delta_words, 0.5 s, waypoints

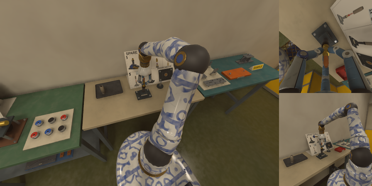R 34 537 558, 1 100 0, 77 -1 64, 12, tips 0 -14 146, 15 7 147, -10 6 146. Base. Camera 679, 0 76 65, 100 0 0

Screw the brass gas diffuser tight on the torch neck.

R up 2 tipaway 1 cw 63 close 12t500512494i485490491m513492492 B500500500
